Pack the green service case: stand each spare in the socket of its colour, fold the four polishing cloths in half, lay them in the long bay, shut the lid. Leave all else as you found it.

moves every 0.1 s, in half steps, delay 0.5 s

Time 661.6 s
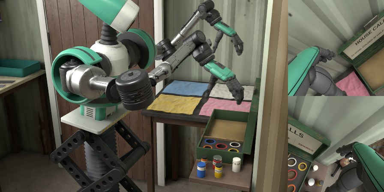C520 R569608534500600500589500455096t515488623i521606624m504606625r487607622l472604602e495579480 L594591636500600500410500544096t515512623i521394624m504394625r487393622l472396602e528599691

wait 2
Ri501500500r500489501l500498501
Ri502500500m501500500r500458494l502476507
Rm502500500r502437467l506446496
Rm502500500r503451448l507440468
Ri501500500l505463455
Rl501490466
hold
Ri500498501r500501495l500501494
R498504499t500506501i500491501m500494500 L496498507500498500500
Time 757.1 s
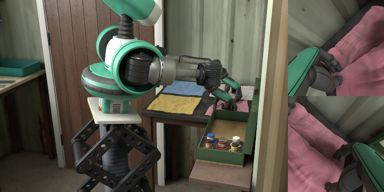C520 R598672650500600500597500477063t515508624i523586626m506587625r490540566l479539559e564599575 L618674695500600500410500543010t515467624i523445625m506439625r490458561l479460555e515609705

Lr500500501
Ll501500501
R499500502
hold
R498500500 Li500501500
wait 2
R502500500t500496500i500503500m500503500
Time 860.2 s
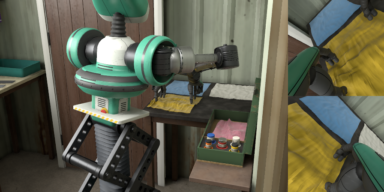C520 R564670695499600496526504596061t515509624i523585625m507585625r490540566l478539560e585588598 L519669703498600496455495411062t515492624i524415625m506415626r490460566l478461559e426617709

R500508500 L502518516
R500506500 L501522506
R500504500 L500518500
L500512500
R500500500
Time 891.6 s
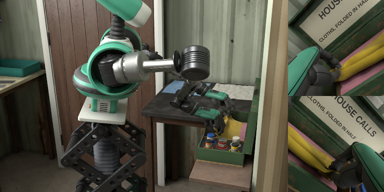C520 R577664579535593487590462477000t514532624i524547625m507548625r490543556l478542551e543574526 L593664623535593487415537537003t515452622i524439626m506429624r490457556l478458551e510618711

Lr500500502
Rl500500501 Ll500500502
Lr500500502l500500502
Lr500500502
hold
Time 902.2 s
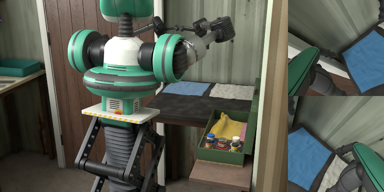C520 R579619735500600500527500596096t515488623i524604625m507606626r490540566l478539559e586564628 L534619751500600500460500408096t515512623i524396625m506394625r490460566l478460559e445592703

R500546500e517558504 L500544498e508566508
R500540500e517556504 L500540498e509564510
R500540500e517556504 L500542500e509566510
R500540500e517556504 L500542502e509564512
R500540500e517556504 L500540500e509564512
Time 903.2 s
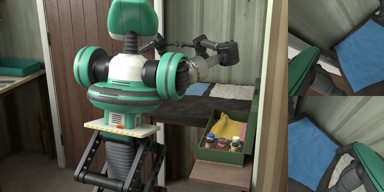C520 R579643736500600499527501596096t515488623i524604625m507606626r490540566l478539559e594592630 L534643752500600498460498408096t515512623i524396625m506394625r490460566l478460559e448625706

R500538498e518562506 L500538498e515566511
R500534498e518562506 L500534498e515566511
R500526498501500498500e516562507 L500528498502500500500e519564512
R498516499e516558508 L498518499e522558513
R498502499502500500500e510540506 L497504497e520538506
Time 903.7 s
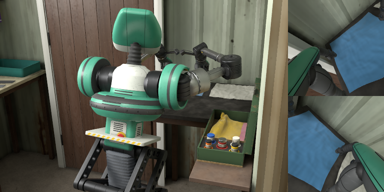C520 R579654736499600499527501596096t515488623i524604625m507606626r490540566l478539559e599607631 L534654752500600498460499408096t515512623i524396625m506394625r490460566l478460559e451643709

R500494498 L499494496e512514499
L499492496502500500500e503498497
Le500502498
hold
hold
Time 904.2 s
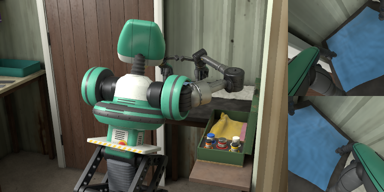C520 R579661736500600500527500596096t515488623i524604625m507606626r490540566l478539559e603623633 L534661752500600499460499408096t515512623i524396625m506394625r490460566l478460559e455660713

hold
hold
L500500500
hold
hold
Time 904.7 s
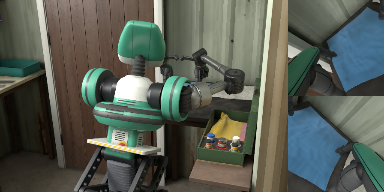C520 R578660735500600500527500596096t515488623i524604625m507606626r490540566l478539559e603625633 L533660751500600500460500408096t515512623i524396625m506394625r490460566l478460559e456662712

R501502504 L501502504
R504504507 L504502509500502500500
R506506515 L508504517
R508508519500502500500 L509506521
R510508524 L510508524500502500500
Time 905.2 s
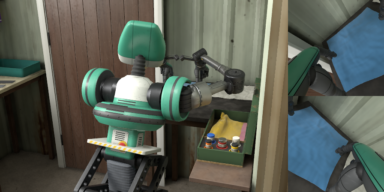C520 R579660735500600500527500596096t515488623i524604625m507606626r490540566l478539559e603625633 L534660751500600500460500408096t515512623i524396625m506394625r490460566l478460559e456662713

R510508526500502500500 L510508526
R510508526500502500500 L513508528500502500500
R510508526 L513508530
R512508526500502500500 L513506530500502500500
R510508526500504500500 L511506528
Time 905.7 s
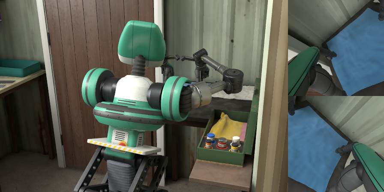C520 R580661739500600500528500596096t515488623i524604625m507606626r490540566l478539559e602626635 L535661755500600500459500409096t515512623i524396625m506394625r490460566l478460559e457661713

R510510526 L511508528502502500500e501482506
R510510526 L511508528502502500500e496476509
R510510524500502498500 L511508528500502500500e501478506
R510512524 L512510526500502500500
R509514522 L512514524
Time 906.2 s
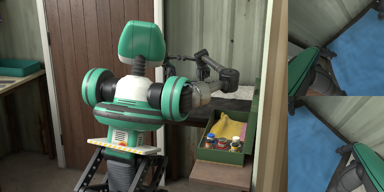C520 R583663746499600499529501596096t515488623i524604625m507606626r490540566l478539559e599627641 L538663763500600499458499409096t515512623i524396625m506394625r490460566l478460559e460658713

R509518521 L507518523
R506522515 L507522519
R503524512 L506524515
R502522508 L504522509
R501518504 L501520504
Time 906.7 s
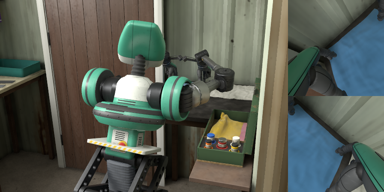C520 R586666753500600499531501595096t515488623i524604625m507606626r490540566l478539559e595627646 L541666770499600499456499410096t515512623i524396625m506394625r490460566l478460559e461653714

R500512500 L500516500
R500508500 L498510500
R502504500 L500504500500502500500
hold
R500500498
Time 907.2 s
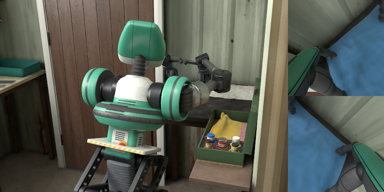C520 R587672756500600499531501595096t515488623i524604625m507606626r490540566l478539559e592630649 L543672774499600500456499410096t515512623i524396625m506394625r490460566l478460559e463654713

hold
hold
hold
R500502500 L500502498
R500504500 L500504498
Rm499500499 L498504500
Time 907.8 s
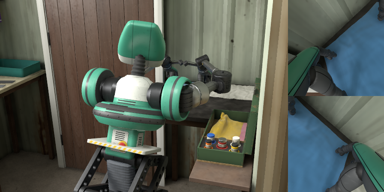C520 R587674756500600499531501595096t515488623i524604625m507607626r490540566l478539559e592631649 L543674774499600500455499411096t515512623i524396625m506394625r490460566l478460559e463655713

R500506498 L500504500
L500504500
L500504500
Rm500499501 L500506500
Lm500500501
Rm500498501 L500504500
R500506502
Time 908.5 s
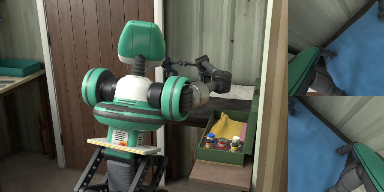C520 R587674756501600500531500595096t515488623i524604625m506607624r490540566l478539559e592631649 L543675774499600500455499411096t515512623i524396625m507394625r490460566l478460559e462655713

hold
R500506500m499498501
hold
R502506500499500502500
Rm500498501
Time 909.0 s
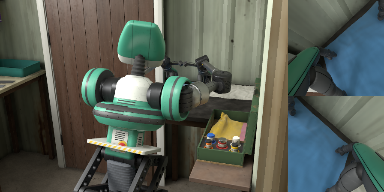C520 R587674756501600500531500595096t515488623i524605625m506607625r490540566l478539559e592631649 L543675774500600500455500411096t515512623i524396625m506394625r490460566l478460559e462656713

hold
R500506500
Rm500498501
hold
R500506500498500500500 L500506500498500500500m500499500
R500506500500500500500m500498501 L500506500500500500500
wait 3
R500504500
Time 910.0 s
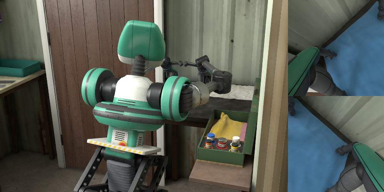C520 R587674756500600501531499595096t515488623i524605625m506607625r490540566l478539559e593631649 L543675774500600501455500411096t515512623i524396625m506394625r490460566l478460559e462656713

hold
R500506500
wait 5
Rt500508502i500497500m500496500 Lt500496501i500502500m500502500
Rt500510502i500495501m500495500 Lt500493501i500505500m500505500
Ri500496500 Lt500492501
R500504500500500500500t500509501i500500499m500495500 Lm500506500
Rm500495500 Li500500499m500506500
Rt500506500m500495500 Lt500497501i500499499m500506500
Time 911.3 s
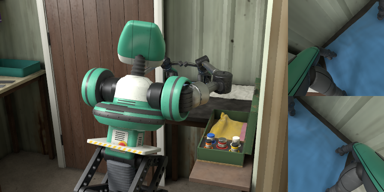C520 R587674756501600501531498595096t515488623i524605625m506606626r490540566l478539559e593631648 L543675774500600501455501411096t515512623i524396625m506394625r490460566l478460559e462656713

Rt500507501i500507498m500495500 Li500495498m500506500
Rt500508500m500495500 Lm500506500
Rm500495500 Lt500499500m500506500
Rt500508500m500495500 Lt500501500m500506501
Rt500502500m500495500 L500504502
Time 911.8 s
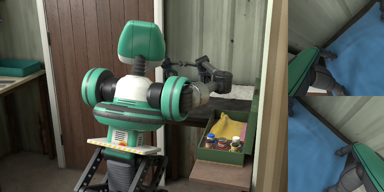C520 R587674756501600501531498595089t515495624i523597627m506601625r490540566l478539559e593631648 L543675774500600501455501411091t515506623i524401626m506399625r490460566l478460559e462656713

Rm500495501
Rm500495501 L500506500m500505500
Rm500495500
Rm500495500
Lm500505500
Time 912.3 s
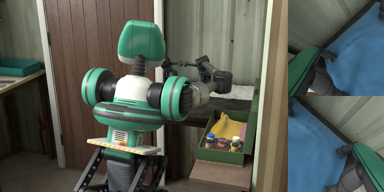C520 R587674756501600501531499595083t515500624i523603625m506595625r490540566l478539559e593631648 L543675774500600501455501411090t515508624i523401626m506405625r490460566l478460559e462656713

Rm500495500
hold
Rm500495500 Lm500505500
Rm500495500
Lt500499500m500501500
Rm500495500 Lt500494502i500498500m500503500r500500499
Rm500495500 Lt500489502i500501500m500505500r500500497l501500497
Rm500495500 Lt500489502m500506500
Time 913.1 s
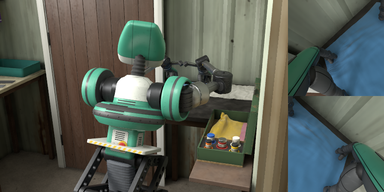C520 R587674756501600501531498595081t515500624i523603625m506589625r490540566l478539559e593631648 L543674774500600501455501411089t515508624i523401626m506408625r490460566l478460559e462656713

Rm500495500 Lr500500497
Rm500495500 Lt500490502i500502501m500505500r500500497l500500498
Rm500495500 Lt501490501l500500498
Rm500495500 Lr500500497l500499498
Rm500495500 Lr500500497l501499498
Rm500495500 L500506502i500502500m500501500l500499498
Rm500495500 Lt500493501m500502500r499499498l500499498
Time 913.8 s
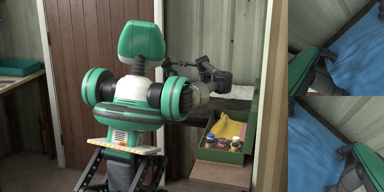C520 R587674756501600501531498595079t515500624i523603625m507586625r490540566l478539559e593631648 L543674774500600501455500411082t515504625i523402626m506412625r490460563l479460556e462656713

Rt500504501i500501500m500499500 Lt500493501i500503500
Rt500509501i500498500m499497499r500500499 L500504502t500492501l500499498
Rt500514501i500496501m499495499r500500497l501501498 Lm500502500r500499499
R500508502i500496501m500494499
Rt500513500i500497501r500500497l501501497 Li500501500r500498499
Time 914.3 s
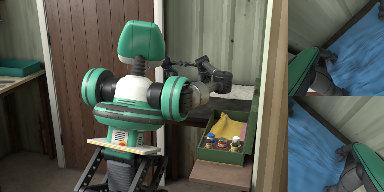C520 R587674756501600502531498595078t515500624i523603625m507584626r490540566l478539559e593631648 L543674774500600500455500411077t515500625i523402627m506415625r491460558l479459553e462656713

Rt501513500m500498500r500500497 Lt501493500
Ri500498501m500498500l500500498 Li500501500
Rt501512500m500498500r500500497l500500498
Ri500498500l500500498 Lt500494500i500502500m500502500
Rm500499500r500501497l500501498
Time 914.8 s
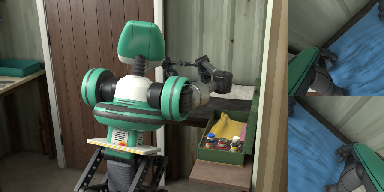C520 R587674755501600501531499595071t515503624i523600626m506579625r490540563l479539558e593631648 L543674774500600500455500411073t515498626i523405627m506417625r490459557l478458551e462656713

R501506504500500500500t501518499i500495500m500496499l500501498 Lt501487500i500505500m500506499l500500501
R501504504498500500500t501524497i500492500m500493498 L501504504498500500500t501480499i500509500m500509498
R501504504496500501500t501522497i500492500m500493498r500501499l500501498 L501504504496500501500t501480498i500509500m500509498
R501504504496500501500t501511498i500493499m500494499r500501499 L501504504497500503500t501482497i500509499m500508498
R500502500496500501500t499484502i501491499m500513502r500499509l501498508 L500504502495500503500t501489497i500512498m500510499
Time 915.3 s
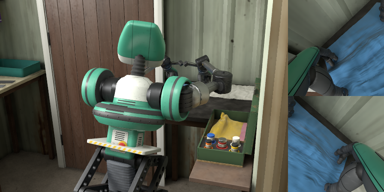C520 R587674755501600501531499595065t515507624i523597627m506576625r490540559l479540554e593631648 L543674774500600500455500411069t515496625i523406627m506418625r490457556l478458550e462656713

R500502500494500501500t499479503i501492499m500517503 L500502500495500503500t499513501i500505499m500490502r500503510l501503508
R500500500500500500500i500492499m500515502 L500500498502500500500t499520502i500500499m500483503
Rt500493500i500494499 Lt499517501i500497500
Ri500498500m500506501
Ri500502501 Lm500496500
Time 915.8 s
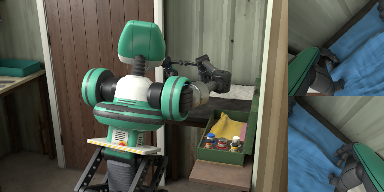C520 R587674756500600499531501595035t516529622i523591626m506568623r490541557l478541551e592631649 L543674775499600499455498411036t516473623i523415626m506430623r490457556l478458551e463655713

Ri500503501m500505500 L500500502
hold
hold
Lm500501500
hold
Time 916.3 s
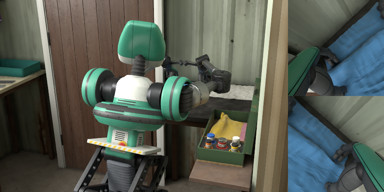C520 R587674756500600498531501595059t515509624i524582625m506584625r490540566l479539560e592631649 L543674774499600499455499411060t515491624i524415625m506416626r490460566l479461559e463655713

hold
Rm500501501
hold
R500498500m500501501 L500498500
R500496500 L500496500
R500494502m500501500 L500494500
R501494506m500499500 L500492502
R502494510498500500500 L501492504498500500500
R503496512 L502494508496500501500
R505498511499500502500 L500498510496500501500
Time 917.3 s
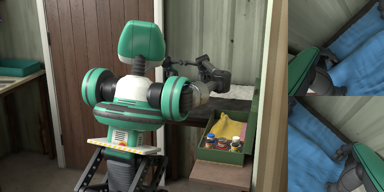C520 R587674756500600498531502595061t515509624i524585626m506586626r490540566l479539560e592631650 L543674775499600499455499411061t515491624i524415625m506415625r490460566l479461559e463655713

R505500511499500502500m500499499 L502500510496500501500
R504500509498502500500 L501500506
R501500506 L501500504
R501502504498500500500 L499502502
hold
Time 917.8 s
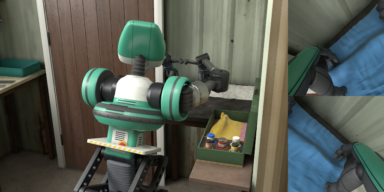C520 R588673758500600497531503595061t515509624i524585626m506586626r490540566l479539560e590630652 L543672776499600497455497411061t515491624i523415625m506415625r490460566l479461559e465653713

R500502500500500500500 L500502500
hold
hold
hold
hold
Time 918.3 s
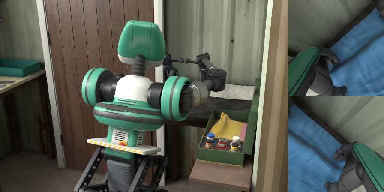C520 R588673760498600496531505595061t515509624i524585626m506585625r490540566l479539560e587630654 L544673777498600496455495411061t515491624i523415625m506415625r490460566l479461559e466651713

L500500498
R500502500 L500502498
L498504500
R500504498
L500502500
R500504498 L500502498
Rm500500501
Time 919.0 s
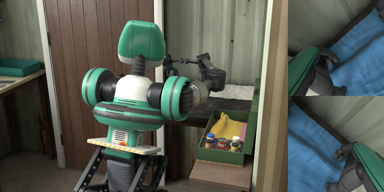C520 R588673760498600496531505595061t515509624i524585626m506585625r490540566l479539560e586630654 L544673777498600496455495411061t515491624i523415625m506415625r490460566l479461559e466651713

hold
hold
hold
R499504496 L499502496
R497504495 L499502494
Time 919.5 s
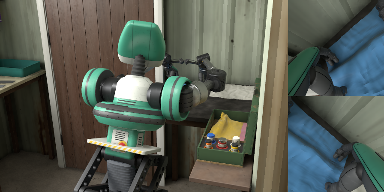C520 R588674760499600496531504595061t515509624i524585626m506585625r490540566l479539560e587630654 L544674777498600496455495411061t515491624i523415625m506415625r490460566l479461559e466652713

R496502491 L496502493
R496504491m500498500 L496502493
R496504491 L496502491
R496502491m500495500 L498504490m499503500
R496502491m501494500 L498502490m499504500
R498502490m501494500 L496502493m500505500
R498502490m500494500 L496502493m500506500
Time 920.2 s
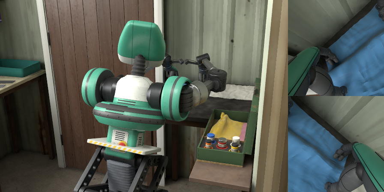C520 R588673759499600496531504595062t515509624i524585626m506588626r490540566l479539560e588630653 L543674776498600496455496411062t515491624i523415625m506413625r490460566l479461559e465653713

R496502491 L496502491
R496502491m500494499 L496502491m500505500
R498502490m500495499 L496502491m500505500
R498502490 L496502493
R496502491 L498502490
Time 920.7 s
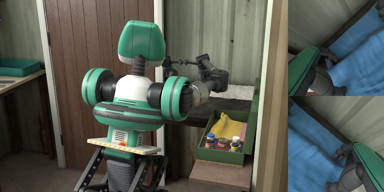C520 R587673758499600496531504595062t515509624i524585626m506587626r490540566l479539560e590630652 L543674775498600496455496411063t515491624i523415625m506412625r490460566l479461559e464654713

R496502493m500500501 L498504490
R496502493m500501500 L496502491
R496502491i500497500m500501500 L496502491
R496502491i500499500 L498504492
R496502491m500499500 L498504492m501503499
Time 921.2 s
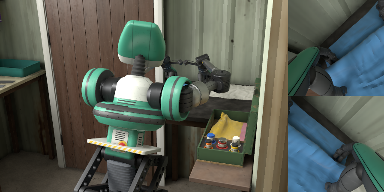C520 R587674755499600496531504595060t515509624i524586626m507582625r490540566l479539560e591630650 L541674773498600496455496411061t515491624i523415625m506415625r490460566l479461559e462655713

R496502493 L496502491
R496502493 L496502491
R496502491i500499500 L496502493m500501500
R496502491m500497501 L496502493
R498502492 L498502492i500503500
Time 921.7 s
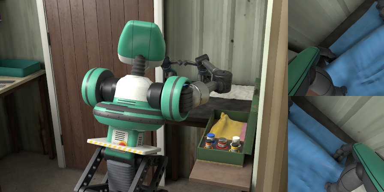C520 R586674754499600496531504595061t515509624i524585626m506585625r490540566l479539560e593630648 L541674771499600496455496411061t515491624i523415625m506416625r490460566l479461559e461657713

L499502494m499500500
Rm500495500 Lm499501500
Rm499494500 Li500502500m500501501
Rm499493500
Rm499493499
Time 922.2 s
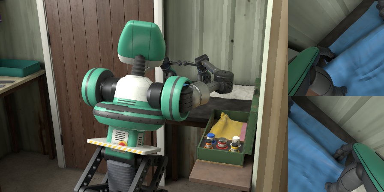C520 R585674752499600496531504595062t515509624i524585626m506587625r490540566l479539560e594630647 L540674769499600496455496411062t515491624i524413625m507416625r490460566l479461559e460658713

R500504498500500500500 Li500499500
L500504498500500500500
R500502498502500500500m500497500 L500504498502500500500
Lm499502500
R500502498502500500500 L500502500502498500500
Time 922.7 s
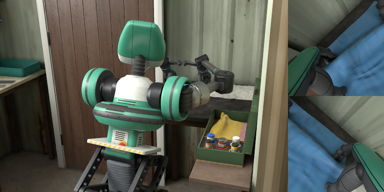C520 R585673751499600496531504595061t515509624i524585626m506586626r490540566l479539560e595630646 L540674768498600496455496411061t515491624i524416625m507415625r490460566l479461559e460658713

Rm501498500
Rm501499500
L500502500500500500500
R498502500
Rm500499500
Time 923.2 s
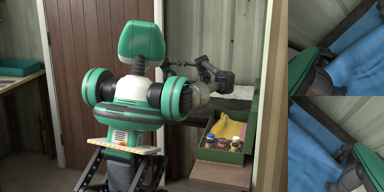C520 R585674751499600498531502595060t515509624i524585626m506583625r490540566l479539560e595631646 L540674768499600498455497411061t515491624i524415625m506415625r490460566l479461559e459659713

R498502500500500500500m500500501 L498502499
hold
Ri500501500m500501500
hold
Rt500504500i500496500m500496500 L500502502t500496500i500504500m500505500
R500502502t500505500m500495500 Lt500495500i500505500
R501502504t500505500i500495500 L501502504t500495500i500505500m500505500
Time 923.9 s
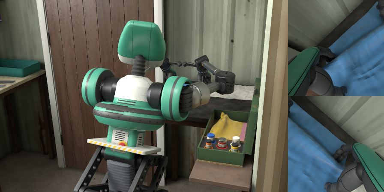C520 R585674751500600499531501595060t515509624i524584626m506583625r490540566l479539560e595631645 L540674768499600499456499410061t515491624i524415625m506415625r490460566l479461559e459659713

R501502504t500504500i500495500m500495500 L501502504t500495500i500505500m500505500
R501500504t500504500i500495500m500495500 L501502504t500496500i500505500m500505500
Rt500504500i500495500m500495500 L501502506t500496500i500505500m500505500
R501502504t500504500i500494500m500495500 L501502506t500496500i500505500m500505500
R501502504t500504500i500494500m500495500 L501500504i500504500m499505500
Rt500504500i500494500m500495500 L501500504t500497500i500504500m499505500
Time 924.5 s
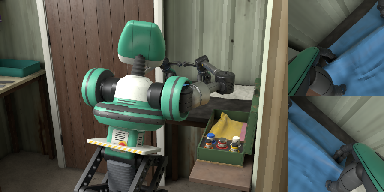C520 R585674752500600499531501595052t515514624i524581626m506581625r490540566l479539560e595631646 L540674769499600499456499410053t515486624i524420625m506417625r490460566l479461559e459659713

R500502502t500504500i500494500m500495500 Lt500497500i500504500m500505500
R500502500t500504500i500493500m500495500 Lt500496500i500504500m500505500
Rt500504500i500493500m500495500 Lt500496500i500505500m500505500
R500500498t500504500i500492499m500495500 Lt500496500i500505500m500505500
Rt500504500i499496499m500495500 Lt500496500i500505500m500505500
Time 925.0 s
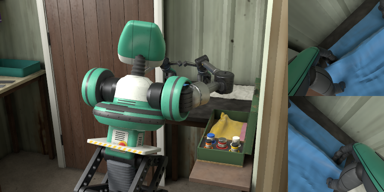C520 R586674753500600499531501595040t515519624i524574626m506575625r490540566l479539560e594631647 L540674770499600499456499410041t515481624i524428625m506422625r490460566l479461559e460658713

Rt500504500m500495500 Lt500496500i500505500m500505500
Rt500505500m500494500 Lt500496500i500505500m500506500
Rt499505500m500494500 Lt500496500i500505500m500506500
R500502500t499505500m500494500 Lt499496500i500505500m500506500
Rt500505500m500493499 Lt499496500i500505500m500507499
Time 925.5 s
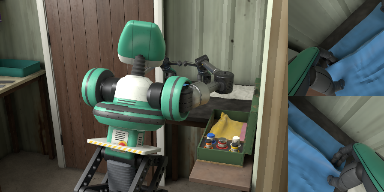C520 R586674753500600499531501595027t515525625i524567626m506568626r490540566l479539560e594631647 L541674770499600499456499410030t515475624i524434625m507427625r490460566l479461559e460658713

Rt500505500m500493499 Lt500496500i500506500m500507499
Rt500505500m500493499 Lt500496500i500506500m499507499
Rt500505500m500494500 Lt500496500i500506500m499506500
Rt500506500m500494500 Lt500496500i500507499m500505500
Rt500506499m500496499 Lt500495500i499507498m500505500
